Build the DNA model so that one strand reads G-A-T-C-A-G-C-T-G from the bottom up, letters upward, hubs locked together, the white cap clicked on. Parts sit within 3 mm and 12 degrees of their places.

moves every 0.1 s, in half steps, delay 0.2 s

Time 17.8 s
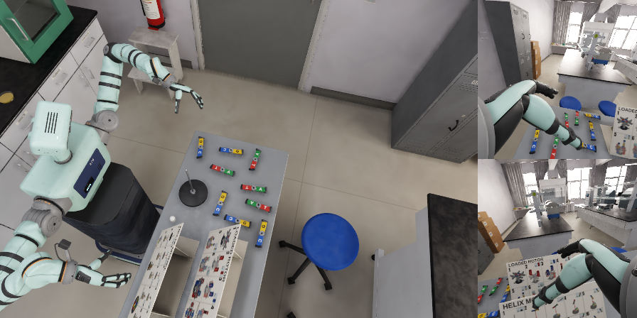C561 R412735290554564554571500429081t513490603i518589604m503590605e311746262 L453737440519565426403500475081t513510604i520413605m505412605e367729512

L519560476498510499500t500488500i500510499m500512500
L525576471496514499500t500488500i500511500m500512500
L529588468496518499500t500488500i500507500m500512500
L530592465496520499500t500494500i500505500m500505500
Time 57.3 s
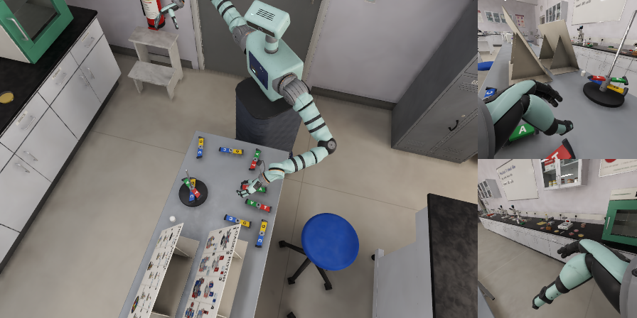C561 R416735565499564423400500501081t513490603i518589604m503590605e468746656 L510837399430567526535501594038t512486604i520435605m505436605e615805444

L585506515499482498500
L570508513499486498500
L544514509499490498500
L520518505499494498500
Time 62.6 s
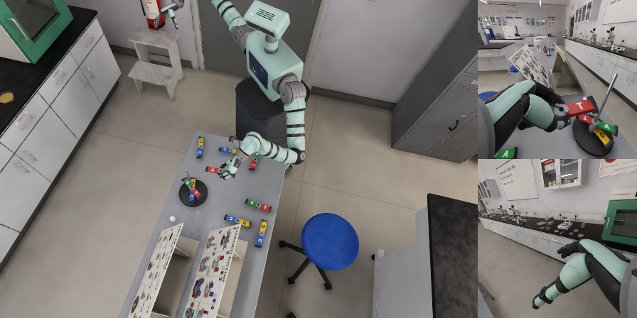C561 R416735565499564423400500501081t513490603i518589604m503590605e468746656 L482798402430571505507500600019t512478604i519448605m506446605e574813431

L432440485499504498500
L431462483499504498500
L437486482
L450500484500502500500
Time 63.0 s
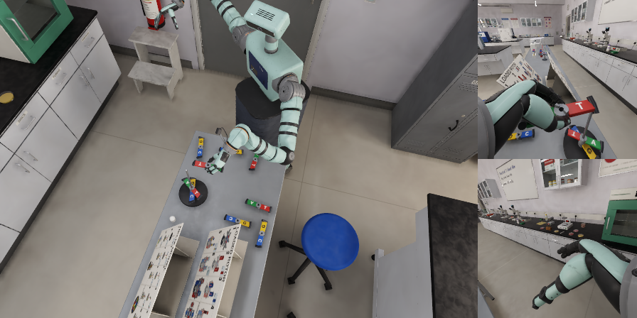C561 R416735565499564423400500501081t513490603i518589604m503590605e468746656 L469782400432573507510500599019t512478604i519448605m506446605e557800424

L468506488
L481508493
L491506496
L495502497
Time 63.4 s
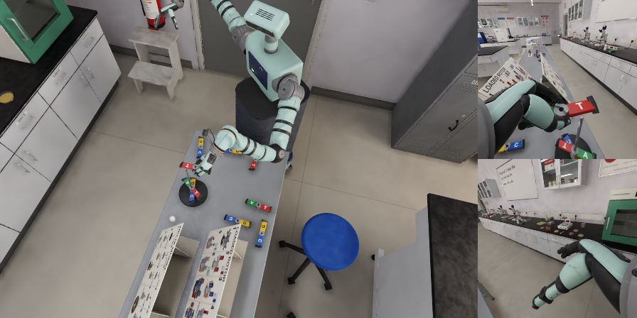C561 R415736565499564423400500501081t513490603i518589604m503590605e468746656 L457781396434574508512499599019t512478604i519448605m506446605e547797425

hold
L500500500
hold
L502498499
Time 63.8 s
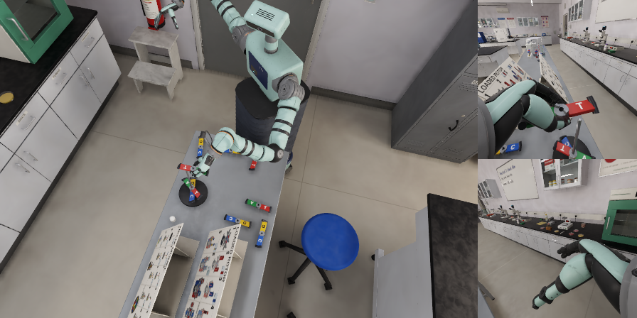C561 R416735565499564423400500501081t513490603i518589604m503590605e468746656 L455783396433574508512500599019t512478604i519448605m506446605e546797425

hold
hold
L493496504
L482498509500498500500
L471500514500496500500
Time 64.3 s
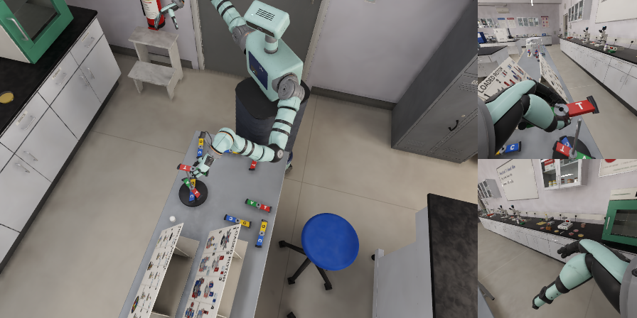C561 R416735565499564423400500501081t513490603i518589604m503590605e468746656 L455783395433574508512500599019t512478604i519448605m506446605e546797426

L467502515498494501500
L473508513498494501500
L484510510500496500500
L493508506500498500500
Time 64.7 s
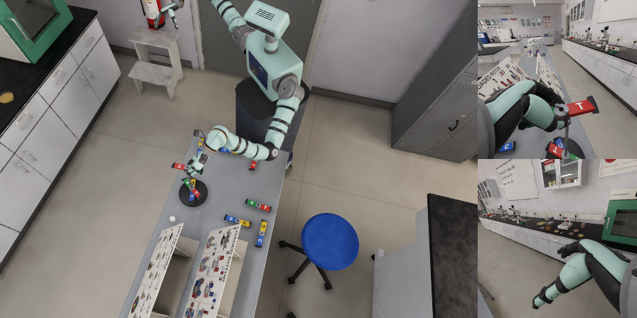C561 R415735565499564423400500501081t513490603i518589604m503590605e468746656 L448784398433574506508500600019t512478604i519448605m506446605e540796427

L500506500
L504506499
L504506501
L502506501
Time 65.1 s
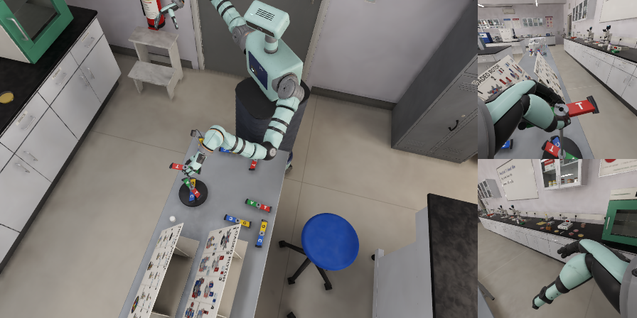C561 R416735565499564423400500501081t513490603i518589604m503590605e468746656 L446787399433574505507500600019t512478604i519448605m506446605e538798429

L502506499
hold
L502500501
hold
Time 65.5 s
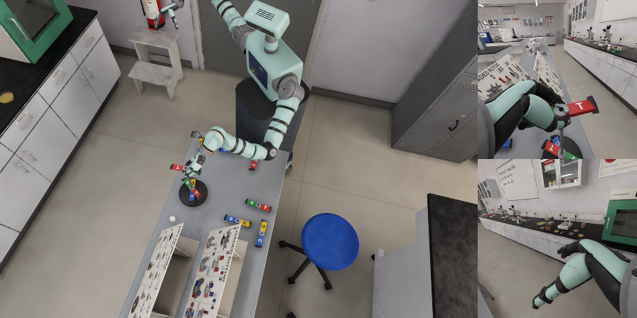C561 R415735565499564423400500501081t513490603i518589604m503590605e468746656 L446788399433574505507500600019t512478604i519448605m506446605e539799429

Lt500490498i500504499m499506498
L502498501
L502510501
L504526499
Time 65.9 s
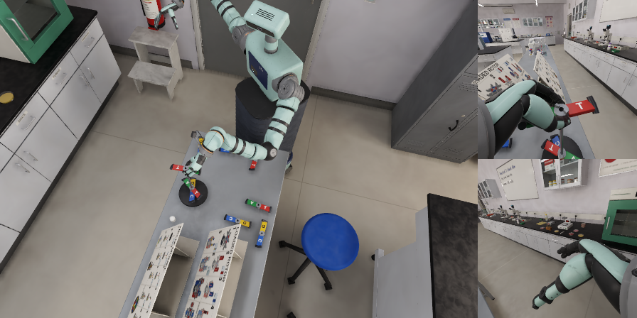C561 R416735565499564423400500501081t513490603i518589604m503590605e468746656 L446789399433574505507500600019t512478604i520448605m505446605e539799429

L504546499
L502566501
L502580501
L502588499
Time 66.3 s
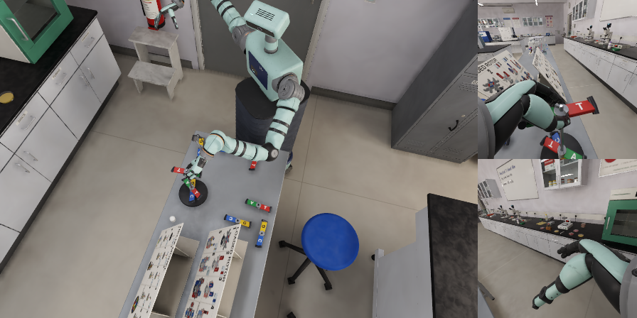C561 R416735565499564423400500501081t513490603i518589604m503590605e468746656 L446797399433574505507500600019t512478605i520448605m505446605e541802430

L502592501
L504592501e522530513
L504582499e518524512
L502572499e512522513
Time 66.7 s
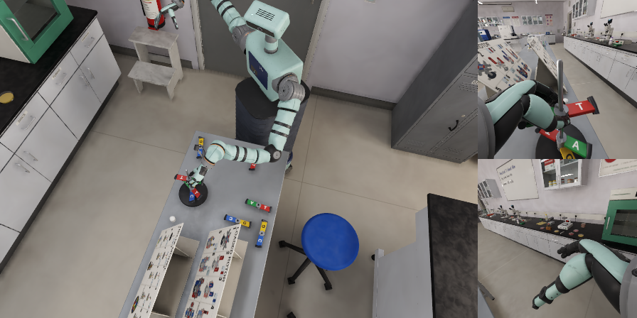C561 R416735565499564423400500501081t513490603i518589604m503590605e468746656 L446817399433574505507500600018t512478605i520448605m505446605e546811433

L502554501e507516511
L502536501
L504520501500508500500
L504506499500516500500
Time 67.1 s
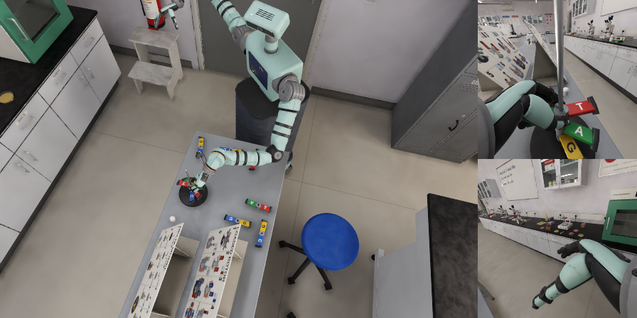C561 R415735565499564423400500501081t513490603i518589604m503590605e468746656 L446832399433574505507500600019t512478605i520448605m505446605e549815436

L501500498
L502500499
Lt502490498
hold
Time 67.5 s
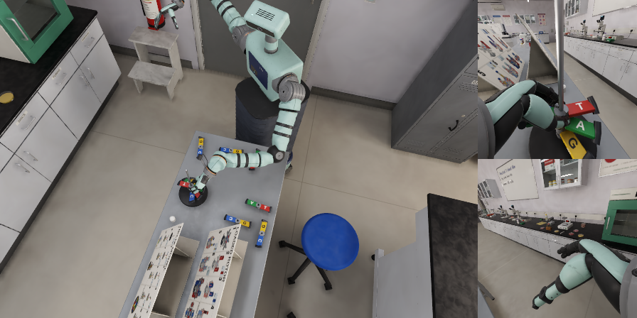C561 R416735565499564423400500501081t513490603i518589604m503590605e468746656 L446834399434574509514500599018t512478605i520448605m505446605e551815435

hold
Lt500495499i500502499m500503499
L502496499t499500500i500501500m500499500
Lt499501500i500499500
Lt500501500i500498500m500498500
Lt500502500i500497500m500498500
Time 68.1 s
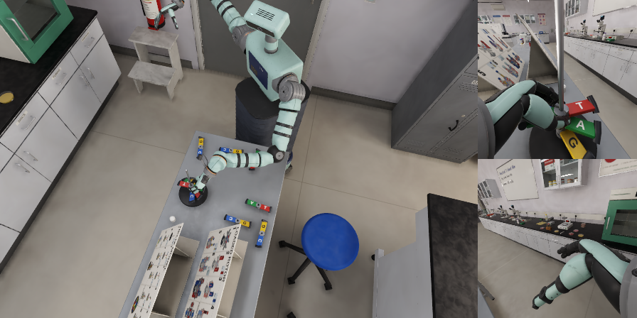C561 R416735565499564423400500501081t513490603i518589604m503590605e468746656 L446834399434574509514500599020t513479605i520447605m505446605e551815435

Lt500503500i500497500m500497500
Lt500508500i500490500m500492500
L504494501t500506500m500492500
L512484499t500504500
